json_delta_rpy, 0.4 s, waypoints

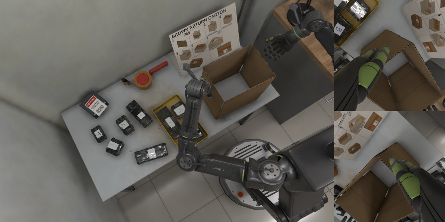R 519 -79 409, -1 95 -30, 20 -30 -93, 29, tips 55 104 74, 26 143 97, 4 154 102, -18 145 98, -40 123 85. L 501 172 409, 12 -94 -31, -13 -32 94, 30, tips 56 -104 74, 27 -144 96, 4 -154 102, -18 -145 97, -40 -123 85. Base. Camera 153 531 1482, 28 -7 -96, -44 -89 -6

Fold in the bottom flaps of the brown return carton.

{"right": {"position": {"x": -30.5, "y": 26.4, "z": -15.0}, "rotation": {"roll": 9.0, "pitch": 0.3, "yaw": -2.8}, "grip": 0.30, "thumb": {"thumb_x": 0.1, "thumb_y": 0.0, "thumb_z": -0.1}, "index": {"index_x": -0.1, "index_y": 0.0, "index_z": 0.0}, "middle": {"middle_x": -0.1, "middle_y": -0.7, "middle_z": 0.8}, "ring": {"ring_x": 0.1, "ring_y": 0.1, "ring_z": -0.1}, "little": {"little_x": 0.5, "little_y": -0.4, "little_z": -0.2}}, "left": {"position": {"x": -12.3, "y": -23.6, "z": -16.0}, "rotation": {"roll": -9.0, "pitch": -0.8, "yaw": -5.8}, "index": {"index_x": 0.3, "index_y": 0.8, "index_z": 0.9}, "middle": {"middle_x": 0.2, "middle_y": 0.7, "middle_z": 0.7}, "ring": {"ring_x": -0.5, "ring_y": 0.0, "ring_z": 0.4}, "little": {"little_x": 0.1, "little_y": 0.1, "little_z": 0.1}}, "base": {"forward": 0.1, "left": -0.1, "turn_left": 0.0}}
